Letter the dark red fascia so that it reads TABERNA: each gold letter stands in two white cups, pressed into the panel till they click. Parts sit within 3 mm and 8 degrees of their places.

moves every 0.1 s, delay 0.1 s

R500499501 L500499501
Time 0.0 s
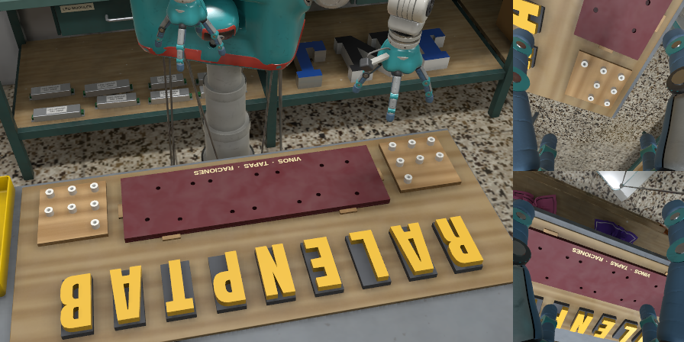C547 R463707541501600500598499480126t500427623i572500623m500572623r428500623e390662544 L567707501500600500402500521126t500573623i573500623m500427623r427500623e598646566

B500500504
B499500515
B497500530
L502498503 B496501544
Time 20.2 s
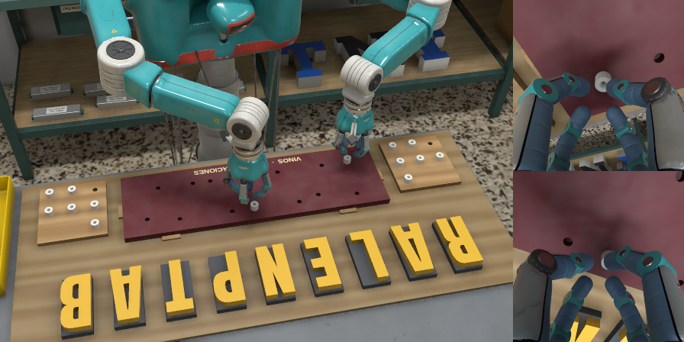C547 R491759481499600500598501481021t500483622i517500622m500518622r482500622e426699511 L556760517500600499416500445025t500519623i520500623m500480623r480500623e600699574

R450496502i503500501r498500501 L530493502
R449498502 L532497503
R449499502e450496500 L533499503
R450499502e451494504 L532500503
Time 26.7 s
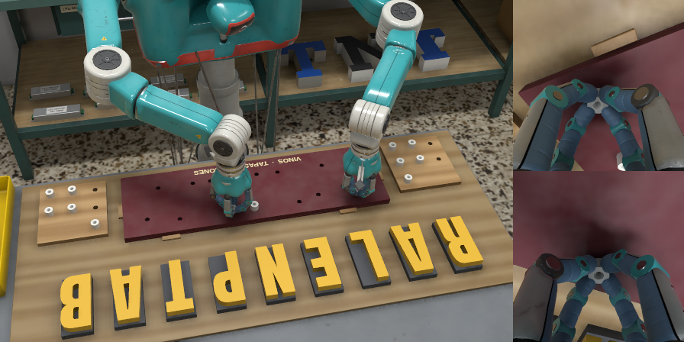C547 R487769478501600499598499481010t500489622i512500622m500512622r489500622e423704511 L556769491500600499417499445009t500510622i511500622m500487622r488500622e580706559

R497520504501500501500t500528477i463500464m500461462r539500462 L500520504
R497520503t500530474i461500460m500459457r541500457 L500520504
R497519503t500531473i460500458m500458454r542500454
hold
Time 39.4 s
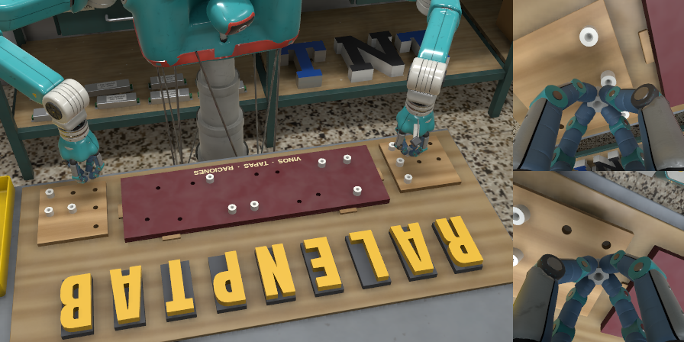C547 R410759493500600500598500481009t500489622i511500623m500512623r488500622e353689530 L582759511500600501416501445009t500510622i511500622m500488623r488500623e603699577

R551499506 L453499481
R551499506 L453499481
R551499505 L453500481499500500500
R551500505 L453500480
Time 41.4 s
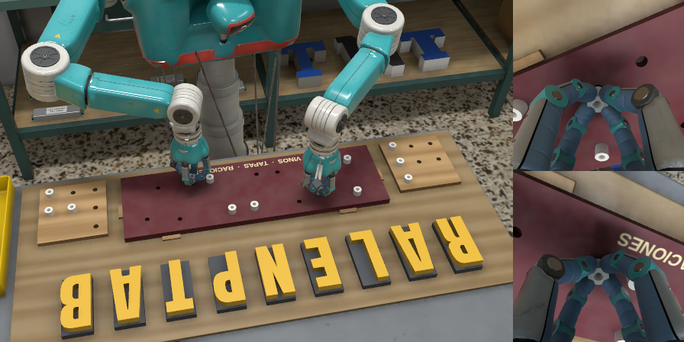C547 R463768499500600500598500481009t500489622i511500623m500512623r488500622e392702510 L534768490500600500417500445009t500510622i511500622m500488623r488500623e568705553

hold
hold
hold
R499504502 L500505502
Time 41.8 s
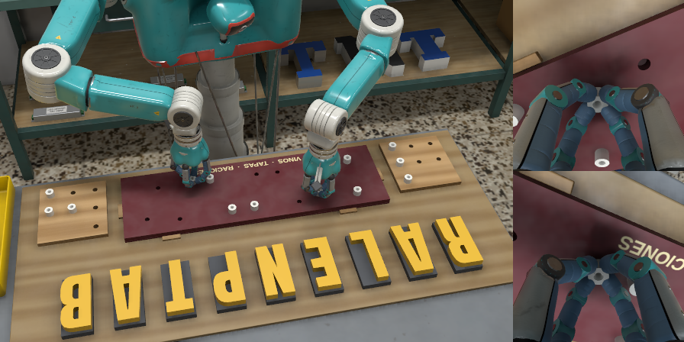C547 R463769499500600500598500481009t500489622i511500623m500512623r488500622e392703510 L534768490500600500417500445009t500510622i511500622m500488623r488500623e568706553

R499510502 L500512503
R498513503 L500515504
R498516503 L500519504
L500519504501501500500t500468471m500542454r541500454
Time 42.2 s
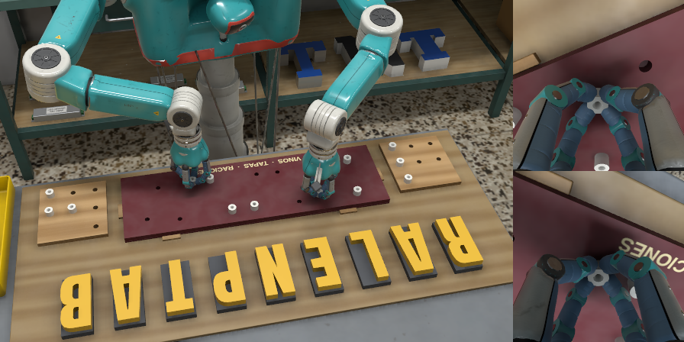C547 R463770499501600498598499481009t500489622i510500622m500512622r488500622e392703511 L534770490500600498417499445009t500510622i511500622m500488622r489500622e568707553

R497515503
hold
hold
R498506502t500518488i473500481m500473481r527500481 L500508502t500482488i473500481m500527481r526500481
R499499501t500499500i499500500m500499500r501500500 L500499501t500501500i499500500m500501500r501500500
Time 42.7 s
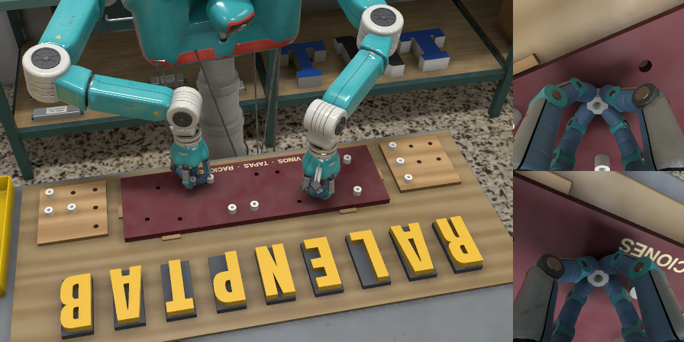C547 R463770499501600498598499481009t500490621i510500622m500512622r488500622e392703511 L534770490500600498416499445009t500510622i512500622m500488622r489500622e569707553

R499498501t500498500i501500500m500501500r499500500 L500497501t500501500i501500500m500499500r499500500
R499497502t500498500i502500500m500502500r498500500 L500497501t500502500i502500500m500498500r499500500
R499491502t500497499i502500499m500502499r498500499 L500491501t500503499i503500499m500498499r498500499
R499484501t500495500i506500499m500504499r496500499 L500483502t500505500i505500500m500496500r496500500
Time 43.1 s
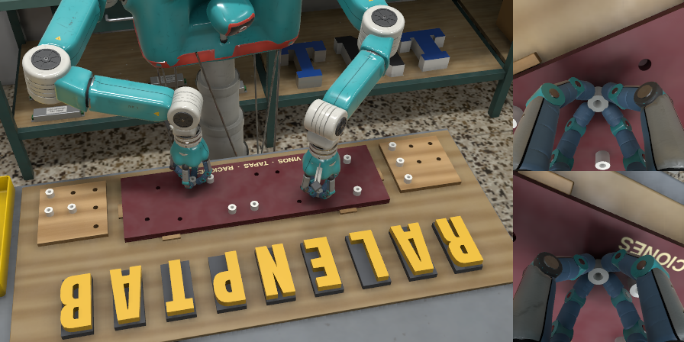C547 R463769499500600500598500481016t500486622i513500623m500516623r484500623e392703510 L534769490500600500416500446015t500514623i514500623m500485623r486500623e569706553

R494476499i506500500m500505499r496500500 L504476504t500506500i505500500m500495500r494500500
R485474497t500496502m500504501 L509475509t500504501r495500501
R470481492t500498501i503500501m500502501 L520481517
R457491488e464487511 L530489525
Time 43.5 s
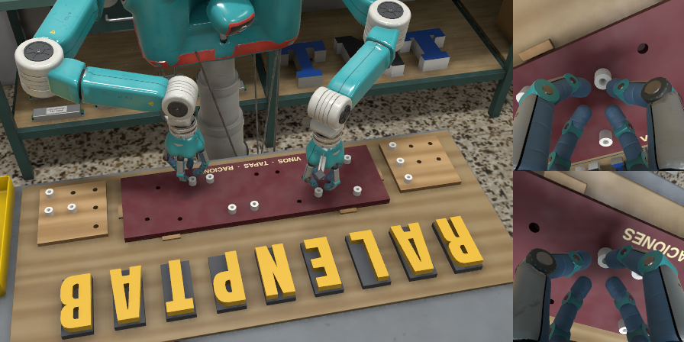C547 R458760498500600500598500481025t500481623i518500622m500520623r481500623e385697512 L537760493500600499416499446025t500519623i519500623m500481623r481500623e577701556

R451497486 L536495529
R451498486 L537498529
R450499487t500499500 L536500529
R450500486 L536500530
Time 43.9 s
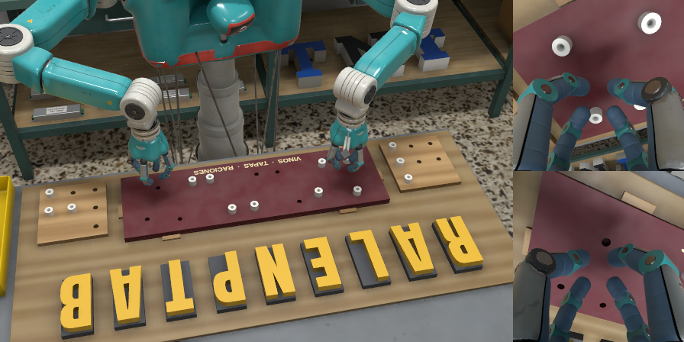C547 R437758491500600500598500481026t500481623i519500623m500520623r480500623e368693519 L553758505500600499416499446026t500520623i520500623m500480623r480500623e594700568

R450500486 L537499530
R450499486 L537499529
R451499486 L536500529
R452499486 L535500529
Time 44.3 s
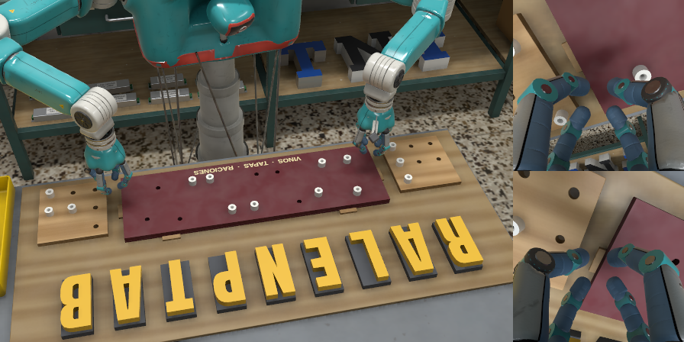C547 R415759484500600500598500481027t500480623i519500623m500520623r480500623e356691528 L569758518500600499416499446026t500520623i520500623m500480623r480500623e606698583

R456499488500500500500 L532499526
R464499491 L526499521
R480499495e495494506 L514499512
Le501495502
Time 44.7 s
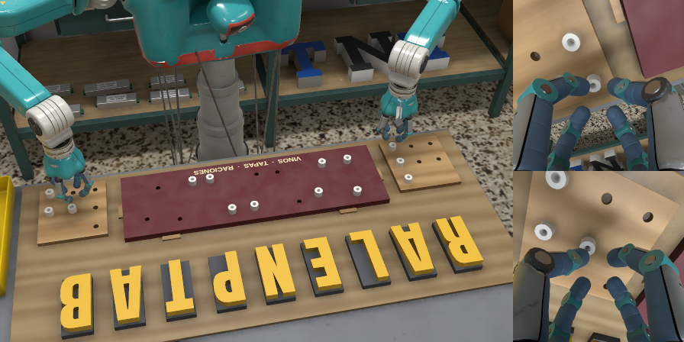C547 R397759479500600500598500481027t500480623i519500623m500520623r480500623e351689533 L582759528500600499416500445026t500520623i520500623m500480623r480500623e612696594

R500499500
L500498500
hold
hold
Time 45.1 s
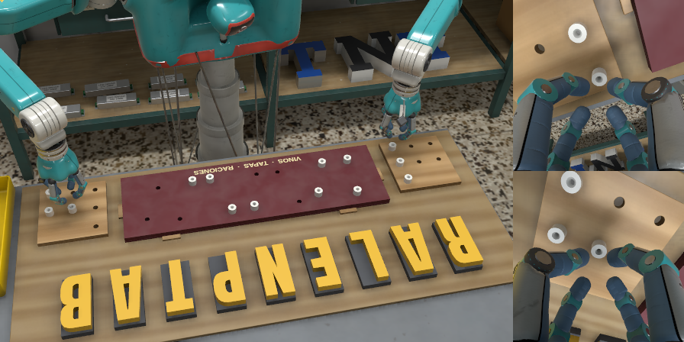C547 R397759479500600500598500481027t500480623i519500623m500520623r480500623e351688533 L582759529500600500416500446026t500520623i520500623m500480623r480500623e612695594

R501514500 L500515501501499500500
R501528499t500504500i496500500m500495500r504500500 L500529501t500496500i497500500m500504500r504500500
R500527499 L499527501i496500500r505500500
R500517500t500504500i495500500m500494500r505500500 L500517501t500495500i496500500m500504500r505500500
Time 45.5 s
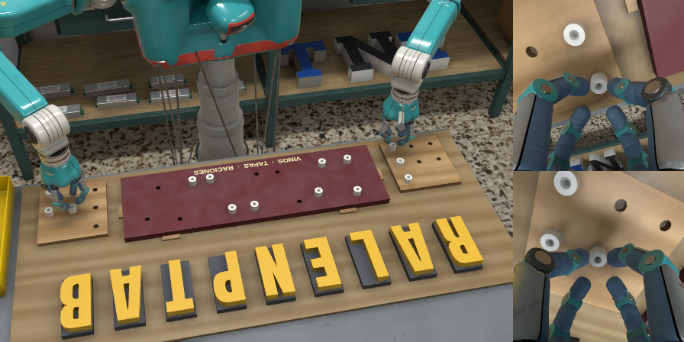C547 R397767478500600500598500481023t500482623i518500623m500518624r482500623e352692531 L582767529500600501417500445023t500518623i519500623m500481623r482500623e612699593

R499507501t500504500i495500500m500494500r505500500 L500508501t500496500i496500500m500505500r506500500
Rt500504500i495500500m500494500r505500500 Lt500496500i496500500m500505500r505500500
R500499501t500504500i495500500m500494499r505500500 Lt500496500i496500500m500505500
Rt500500499i498500499m500497498r501500499 Lt500501500i495500500m500501500r500500499
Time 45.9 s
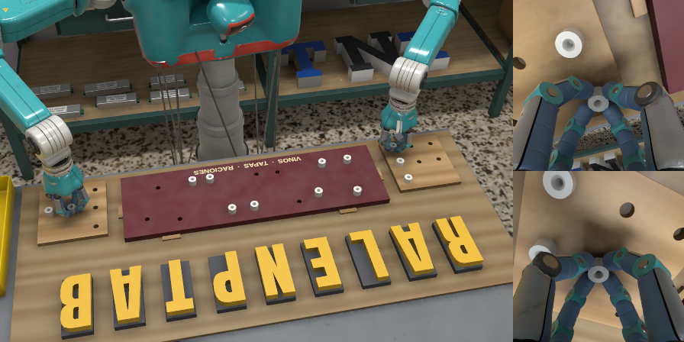C547 R397770478500600500598500481014t500486623i514500624m500513624r486500624e352693531 L582770529500600501417500445014t500513623i514500623m500486624r486500624e612700592

Rt500514491i479500486m500477485r521500486 Lt500499499i498500499m500503499r504500498
R500498501t500527480i463500467m500462466r537500467 L500497501t500485491i479500487m500522486r524500485
R500489501t500533471i457500452m500457451r542500453 L499489501t500474482i467500473m500535472r537500471
R500479500i458500454r542500455 L498480500t500474481i466500470m500536469r537500468
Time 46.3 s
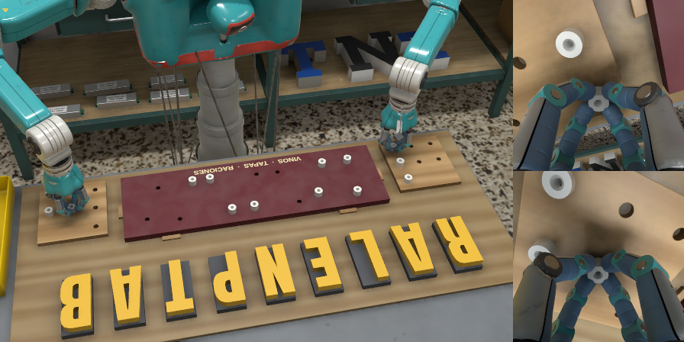C547 R397770478500600500598500481010t500488622i512500622m500511623r488500622e352693531 L582770529500600501417500445011t500512622i512500623m500487623r488500623e612699593

R505475500t500531472 L493474496m500535471r536500470
R513476499t500531473 L486474490i467500472
R527483497 L472483480
R540491496 L461492471
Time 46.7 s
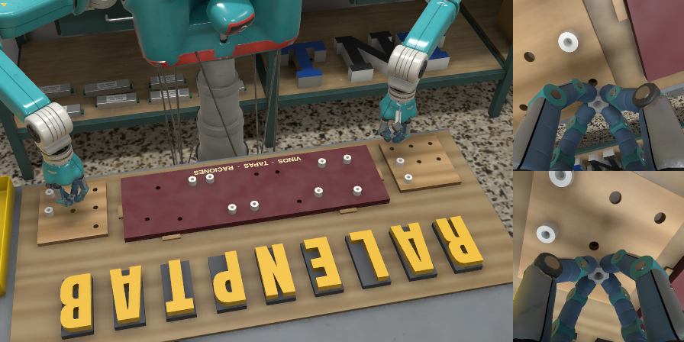C547 R401760478500600500598500481009t500489621i511500622m500511623r489500622e354690529 L577760525500600500417500445010t500511622i511500622m500488622r488500623e609697587

R545497495 L456498467
R546499495 L456499468
R545499495 L456499469
R545498496 L455499469
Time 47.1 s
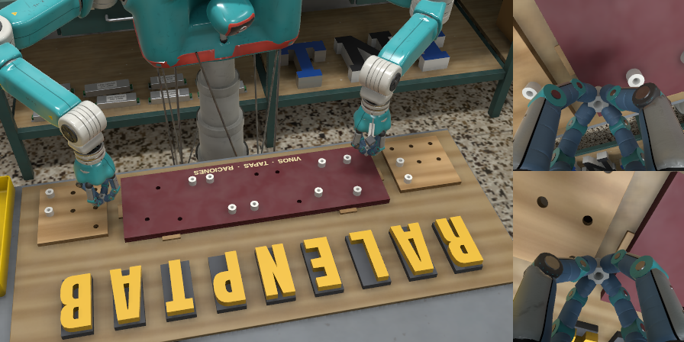C547 R421759476500600500598500481009t500489621i511500622m500511623r489500622e367694520 L558759511500600501417500445010t500511622i511500622m500488622r488500623e595700569

R546499496e536504481 L455500468
R545500495 L456500468
R545499495 L456499469
R544499496 L457499470
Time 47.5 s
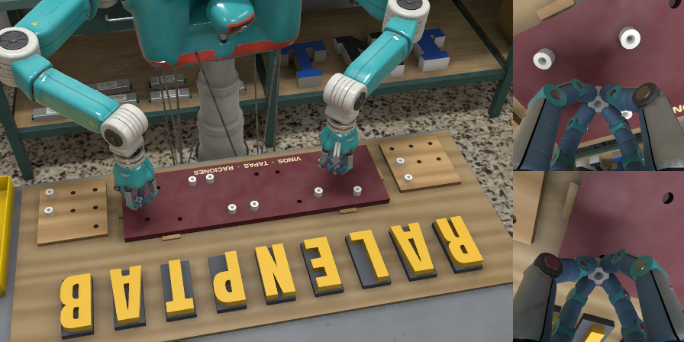C547 R442759473500600500598500481009t500489621i511500622m500511623r489500622e383696512 L539759496500600501417500445010t500511622i511500622m500488622r488500623e575701555

R539499497 L462499473
R532498497 L469499478
R519498499 L482498488
L494498497
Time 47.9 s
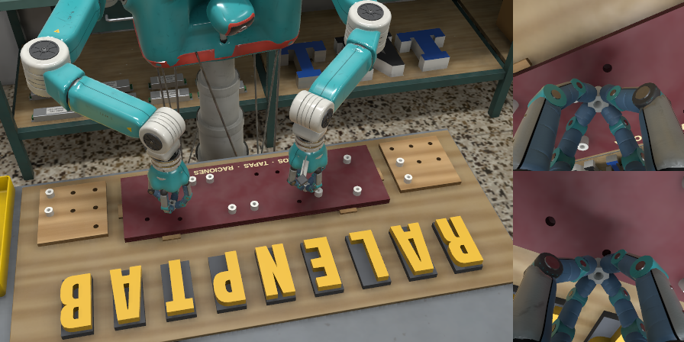C547 R458759472500600500598500481009t500489621i511500622m500511623r489500622e396698509 L523760485500600501416500445010t500511622i511500622m500488622r488500623e556701549

hold
hold
hold
hold
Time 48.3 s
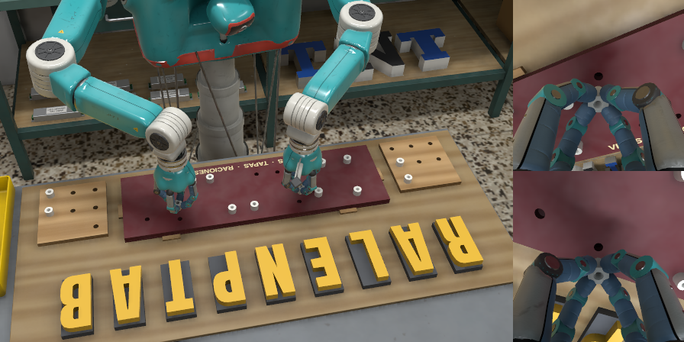C547 R458759472500600500598500481009t500489621i511500622m500511623r489500622e396698509 L523760484500600501417500445010t500511622i511500622m500488622r488500623e556701549

R499507501 L500507501499500499500
R499516501 L500514501
R500516501 L500515501
R500511500 L501511501
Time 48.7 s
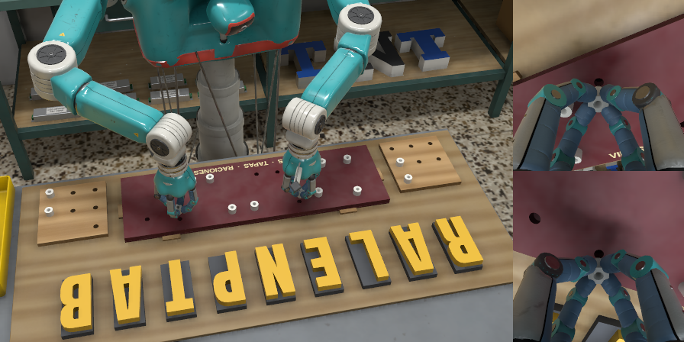C547 R458765472500600500598500481009t500489621i511500622m500511623r489500622e396701509 L523765484501600500417500445010t500511622i511500622m500488622r488500623e555703549

R499509501 L500509501
R499508501 L499508501
R500505501t500530474i459500454r541500456 L499504501
Lt500473479i464500467m499538464r539500464
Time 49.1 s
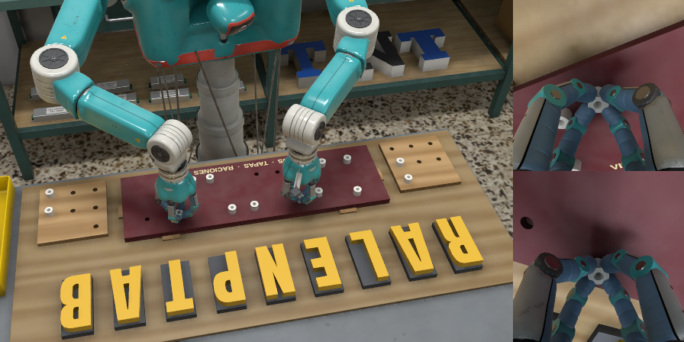C547 R458767472500600500598500481009t500489621i511500622m500511623r489500622e397703510 L523767485501600499417500445010t500511622i511500622m500488622r488500623e554705549

Lt500471476i462500462m499540459r541500458
R499504501500500500500 Lt500468472i460500456m500542453r543500452
hold
L500503501i460500457
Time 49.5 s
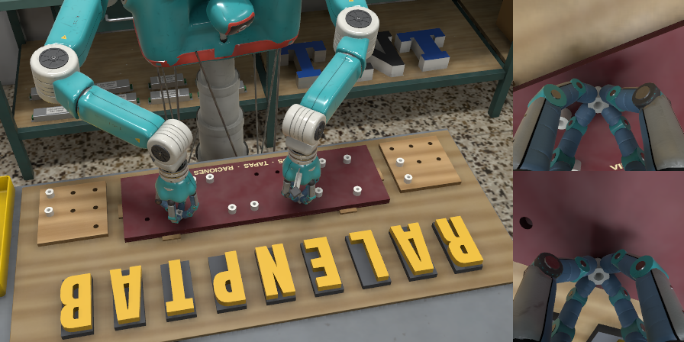C547 R458767472500600499598499481009t500489621i511500622m500511623r489500622e396703510 L523767484501600499417500445009t500511622i511500621m500488622r488500623e554705549

hold
L500499501
L499496502
hold
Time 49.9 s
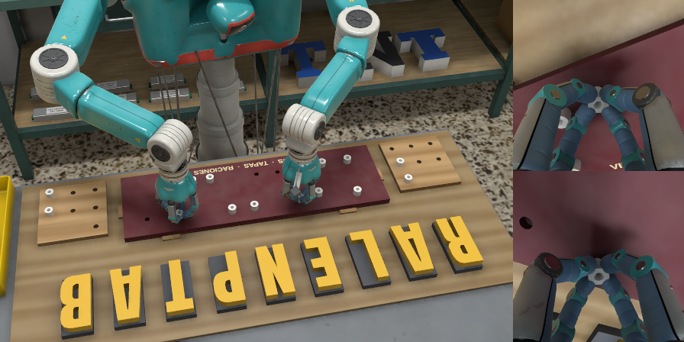C547 R458768472500600499598500481009t500489621i511500622m500511623r489500622e396703510 L523767485501600500417500445009t500511622i511500621m500488622r488500623e555704549

L499499500t500472478i464500466m499539462r540500461
L500502500t500476483i468500474m499535471r536500470
L500504500m499535471
L500503500m499535471
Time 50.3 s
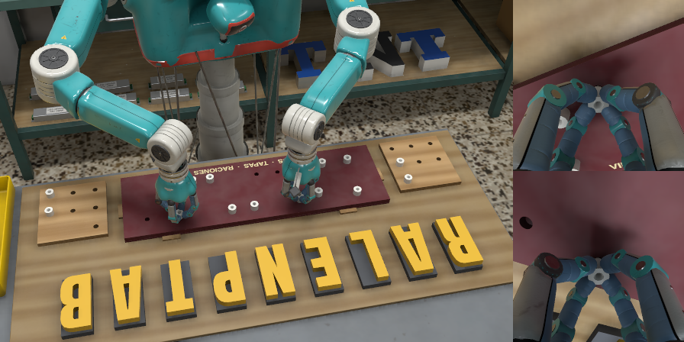C547 R458767472500600499598500481009t500489621i511500622m500511623r489500622e396703510 L523768485500600500417500445010t500511622i511500622m500488622r488500623e555705549

Lm499535471
Lm499535471
Lm499535471
Lm499535471
Lm499535471
R499503501 Lm499535471
R500502501 Lm499535470r536500469
Lm499535470
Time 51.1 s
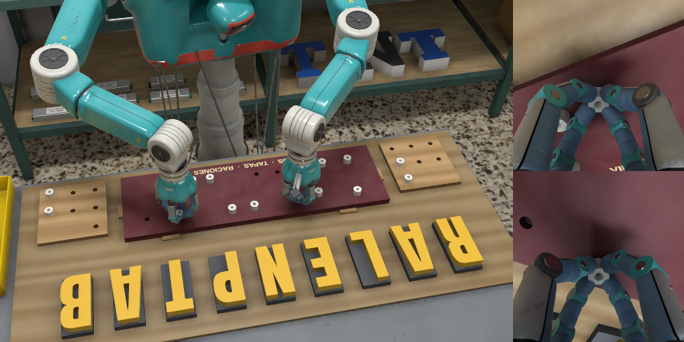C547 R458767472500600499598500481009t500489621i511500622m500511623r489500622e397703510 L523769485500600500417500445010t500511622i511500622m500488622r488500623e554705549

R499501500 Lm499535470
R498497500 Lm499535470
R499498501 Lm499535470
R499500501500500499500t500530476m500457451r541501456 Lm499535470
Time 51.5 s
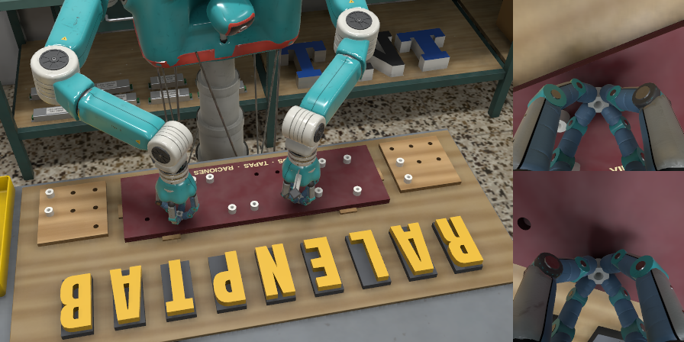C547 R458768472500600500598500481009t500489621i511500622m500511623r489500622e396703510 L523769485500600500417500445010t500511622i511500622m500488622r488500623e555705549

R499502501 Lm498535470
R499503501500500499500 Li468500474m498535470
R500503501500500499500 Lm498535470
R500503501500500498500 Lm498535470
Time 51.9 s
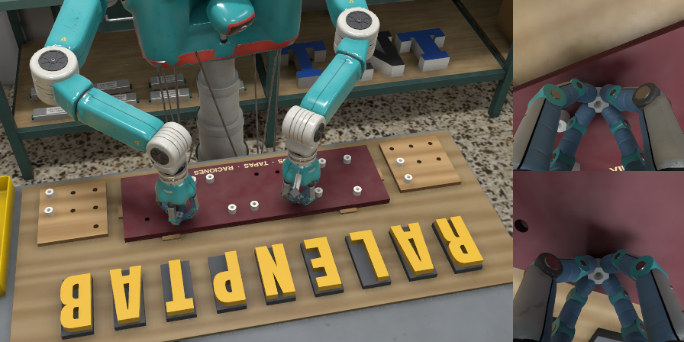C547 R458769472502600500598498481009t500488621i511500622m500511623r489500622e396704510 L523769485500600500417500445010t500511622i511500622m500488622r488500623e555705549

R500504501 Lm498535470
R500505501500500499500 Lm498535470
Lm498535470
R500504501500500499500 Lm498535470
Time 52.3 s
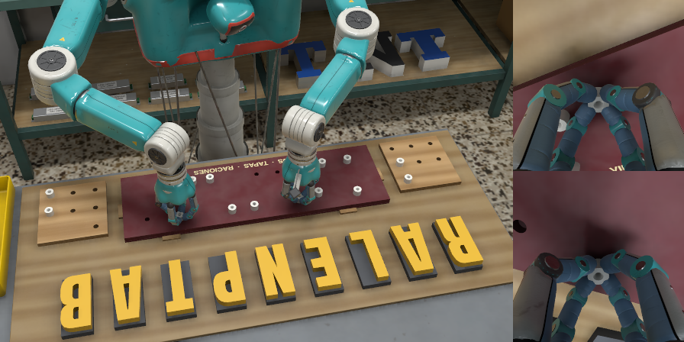C547 R458769472504600500598496481009t500488621i511500622m500511622r489500622e395704510 L523768485500600500417500445010t500511622i511500622m500488622r488500623e554705549

R499503501 Lm498535470
Lm498535470
R500499500500500500500 Lm498535470
Lm498535470
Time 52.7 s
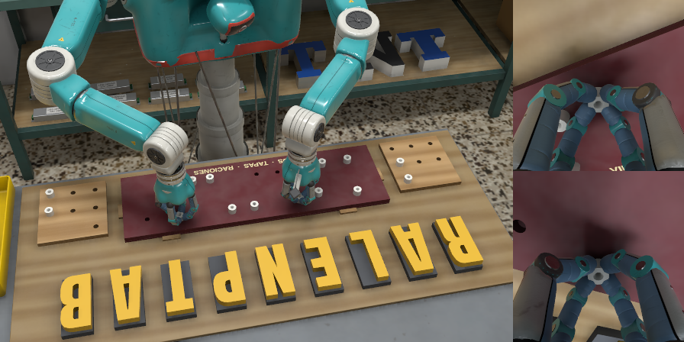C547 R458769472505600499598495481009t500488621i511500622m500511623r489500622e394704510 L523769485500600500417500445010t500511622i511500622m500488622r488500623e554705549

Lm498535470
Lm498535470
Lm498535470
Lm498535470
R500504501500500502500 L500505501m498535470
R499508502500500505500 L500512503m498535470
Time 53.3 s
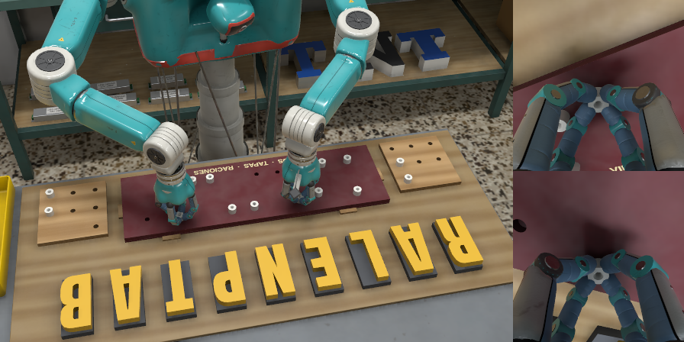C547 R458769472504600499598496481009t500488621i511500622m500511622r489500622e395704510 L523769485500600500417500445010t500511622i511500622m500488622r488500623e554706549

R499513503 L500515504t499474481i466500472m498536467r538500466
R498518503501500502500 L500520504t499472477i463500466m498539462r540500461
R498518504t500531473i459500456m500458453 L500520505t500469473i460500458m500541457r542500456
Lt500468471i459500455m500542455r542500453
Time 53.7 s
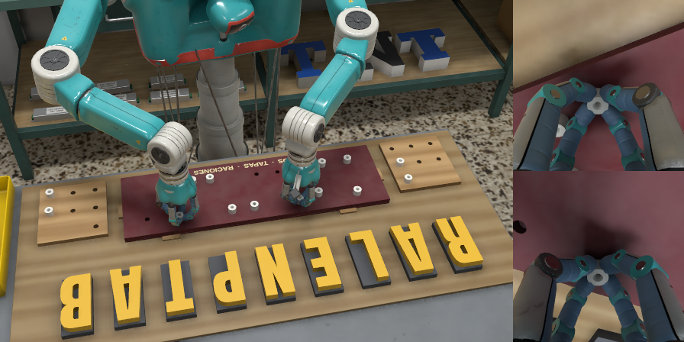C547 R458770472501600498598498481009t500488621i511500621m500511622r488500622e397704510 L523770485500600498417499445009t500511622i512500622m500488622r489500622e555706549

Li459500456r542500454
hold
R498517503t500527478i463500464m500461462r538500464 Lt500472477i462500464m500538464r539500463
R499509502t500513492i481500488m500480487r520500488 L500510503t500487492i480500488m500520488r520500488
R500500501t500499500i500500501m500500501r500500501 L500500501t500501500i500500501m500500501r500500501
R500498501t500498500i501500500m500501500r499500500 L500498501t500502500i501500500m500499500r499500500
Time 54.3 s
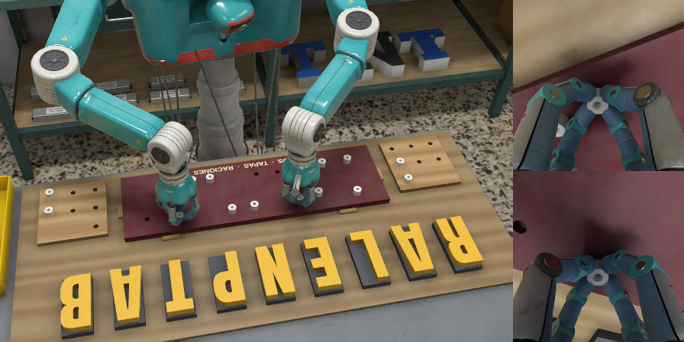C547 R458770472501600499598499481010t500488621i512500622m500512623r488500622e397704510 L523770485500600499417500445010t500512622i512500622m500488622r489500622e555706549

R500498501t500498500i502500500m500502500r498500500 L500498501t500502500i502500500m500498500r498500500
R500493501t500497500i502500499m500503499r497500499 L500493501t500503500i503500499m500497499r498500499
R499485501 L500485501r498500499
R495477502 L503478503
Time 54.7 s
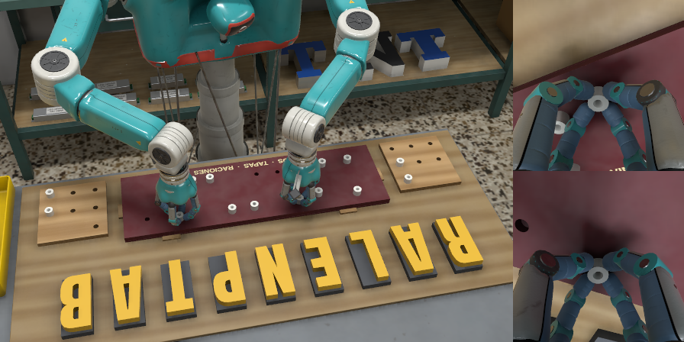C547 R458768472500600500598500481017t500484622i515500622m500515623r485500622e396703510 L523768485501600500417500445017t500515622i515500622m500485622r485500622e555704549

R489473504i503500500m500504500r497500500 L507475505t500502500i502500500m500498500r497500500
R475479507t500499501i504500501r497500501 L519479510t500502501i503500501m500497501r496500501
R460488510t500498501m500504501r497500501 L532487515t500503501
R452495513t500498501i503500501e455492514 L539494519
